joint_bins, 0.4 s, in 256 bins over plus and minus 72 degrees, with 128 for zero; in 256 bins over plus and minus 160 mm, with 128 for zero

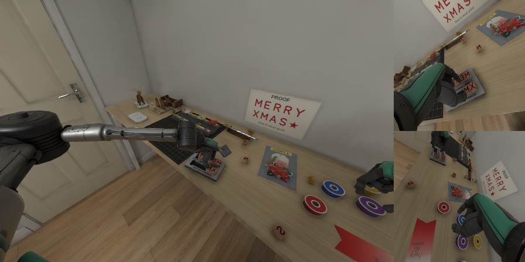R joints 90 95 -82 119 107 -57 -26, 423 -328 138, 1 0 -100, 70 71 0, 18, tips 15 24 124, 16 70 126, 6 44 74, -10 40 66, -22 39 60. L joints 96 51 -99 119 51 -62 66, 494 97 67, 0 -2 -100, -97 24 -1, 18, tips 15 -24 124, 15 -70 126, 7 -44 74, -10 -41 65, -22 -39 60. Torso joints 251. Base. Head 17 29. Camera 139 27 471, 78 26 -57, 29 -95 -3

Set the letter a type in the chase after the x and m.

128 128 128 128 128 128 128 49 128 128 128 128 128 128 128 128 128 128 128 128 128 128 128 131 128 127 128 130 128 128 48 128 128 128 128 128 128 128 128 128 128 128 128 128 128 128 129 128 128 128 128 128
